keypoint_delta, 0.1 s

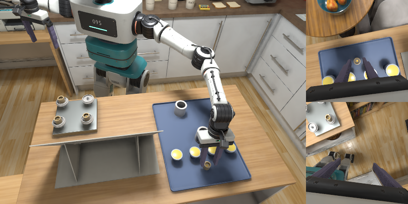R -529 604 916, 0 100 0, -94 0 35, 128. L 268 786 366, 3 97 -23, -99 0 -12, 45. Base. Camera 837, 3 75 66, 100 -5 0

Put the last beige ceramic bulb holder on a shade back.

R500500500 L500518500500500500500500500 B500500500
